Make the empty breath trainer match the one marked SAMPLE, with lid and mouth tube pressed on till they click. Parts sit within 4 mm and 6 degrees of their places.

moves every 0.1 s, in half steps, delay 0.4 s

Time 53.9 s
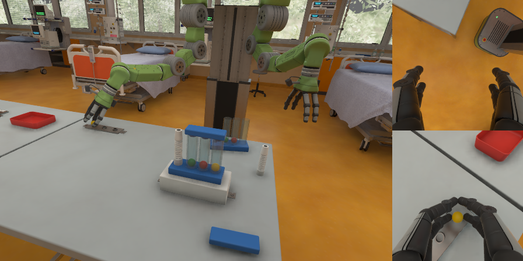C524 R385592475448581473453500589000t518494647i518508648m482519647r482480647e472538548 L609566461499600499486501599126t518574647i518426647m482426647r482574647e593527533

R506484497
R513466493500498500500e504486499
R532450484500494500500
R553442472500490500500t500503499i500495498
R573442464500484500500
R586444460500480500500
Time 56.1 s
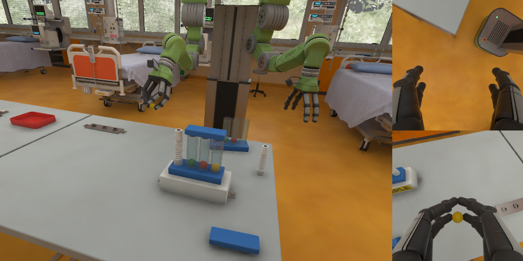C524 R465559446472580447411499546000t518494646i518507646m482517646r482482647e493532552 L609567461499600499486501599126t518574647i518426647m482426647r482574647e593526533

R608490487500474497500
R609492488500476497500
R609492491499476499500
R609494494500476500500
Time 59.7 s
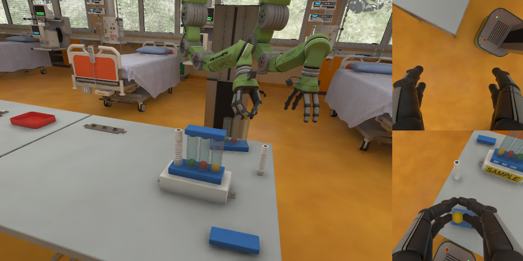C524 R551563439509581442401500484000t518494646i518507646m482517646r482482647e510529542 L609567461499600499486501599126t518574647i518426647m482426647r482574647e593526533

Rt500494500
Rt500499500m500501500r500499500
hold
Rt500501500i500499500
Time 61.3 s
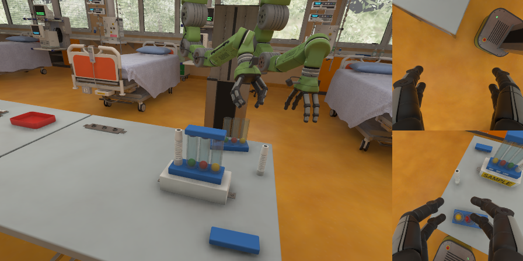C524 R551552439509581442401500484050t518467647i518533647m482533646r482467646e511525540 L609567461499600499486501599126t518574647i518426647m482426647r482574647e593526533

B503498509
B506495518
B509493527
B512491536
B515489545
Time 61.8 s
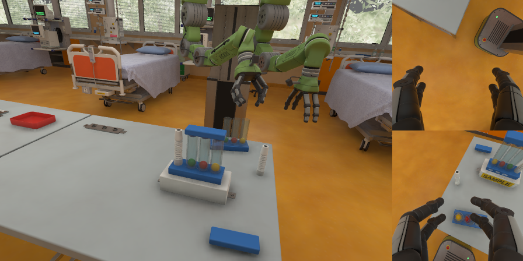C524 R551551439510581442401500483050t518467647i518533647m482533646r482467646e511525539 L609566461499600499486501599126t518574647i518426647m482426647r482574647e593526533

B518487553
B520486559
B522485566
B524484571
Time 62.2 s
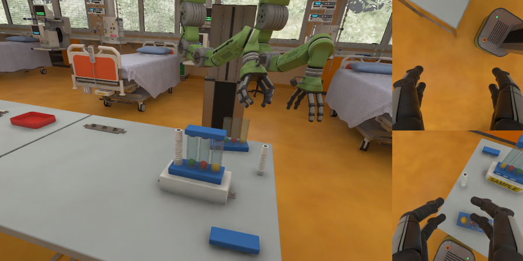C524 R558551437514581443403500476050t518467647i518533647m482533646r482467646e510525535 L614566463499600499478501598126t518574647i518426647m482426647r482574647e592526534

B526482575
B527481578
B527481581
B528481582
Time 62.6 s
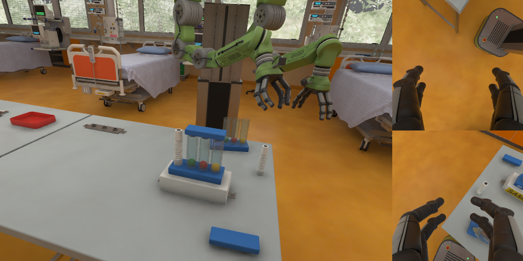C524 R575551434524581446409500459050t518467647i518533647m482533646r482467646e511525522 L625567470500600499462501592126t518574647i518426647m482426647r482574647e591526536

B528481582
B527482580
B527482578
B526483574
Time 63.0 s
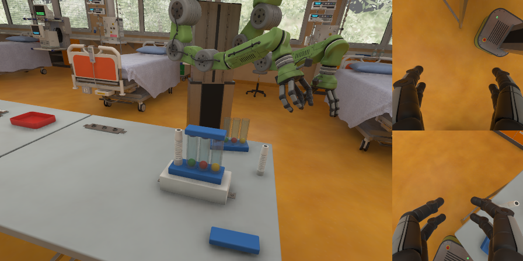C524 R597551434536581453421500439050t518467647i518533647m482533646r482467646e514525505 L638567481500600499441501581126t518574647i518426647m482426647r482574647e590526538

B524484570
B521485564
R497498503 B519486557
B517488550
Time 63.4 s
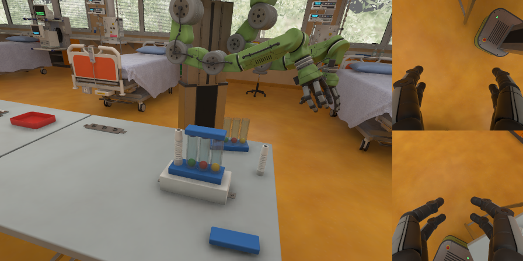C524 R622551442547581464440500420050t518467647i518533647m482533646r482467646e524525486 L649567498500600499422501562126t518574647i518426647m482426647r482574647e587526539

B514490543
B511491535
B508493525
B505496515
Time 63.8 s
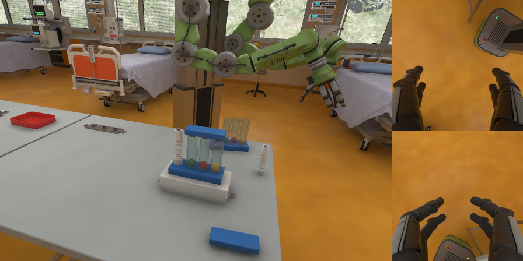C524 R636551449552581473454500411050t518467647i518533647m482533646r482467646e531525479 L653567509500600499413501548126t518574647i518426647m482426647r482574647e585526540

B502499506
hold
hold
hold
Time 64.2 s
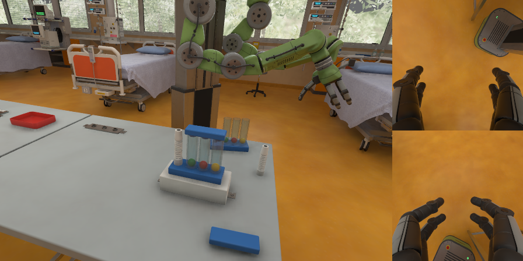C524 R644551456555581478464500407050t518467647i518533647m482533646r482467646e537525474 L655567517500600499408501539126t518574647i518426647m482426647r482574647e584526540

hold
hold
R488502490500502500500t500499500i500501500m500501500r500499500
R475504479500506500500
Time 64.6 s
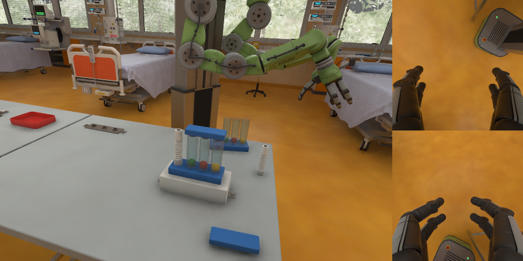C524 R645551457555581479465500406050t518467647i518533647m482533646r482467646e537525473 L655567518500600499407501538126t518574647i518426647m482426647r482574647e584526540

R459508462501514501500
R444512446503524503500r500499500
R433518434503534506500
R427520428504542507500
